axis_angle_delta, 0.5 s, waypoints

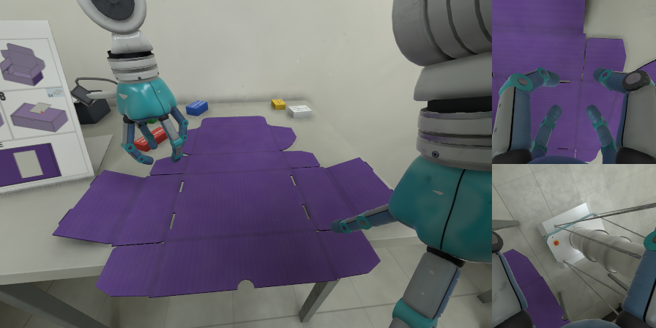R 191 -175 92, -37 -15 -92, -39 92 1, 126, tips 0 -105 99, 103 0 101, 0 104 101, -103 0 101. L 468 113 74, -1 -2 -100, 69 72 -2, 55, tips 0 38 122, 31 0 122, 0 -31 122, -31 0 121. Base. Head -6 38. Camera 163 -9 271, 78 -8 -62, -10 -99 0

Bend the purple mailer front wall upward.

right position: -4.2 3.2 -4.3; rotation: 0.03 0.99 0.13 0.4; thumb: 0.0 0.0 0.0; index: 0.2 0.0 -0.2; middle: 0.0 0.2 -0.2; ring: -0.2 0.0 -0.2
left position: 3.2 -6.9 -1.7; rotation: -0.06 -0.38 -0.92 0.4; gripper: 6.4; thumb: 0.0 0.1 0.1; index: 0.8 0.0 0.2; middle: 0.0 -0.8 0.2; ring: -0.8 0.0 0.2
base: 0.0 0.0 0.0
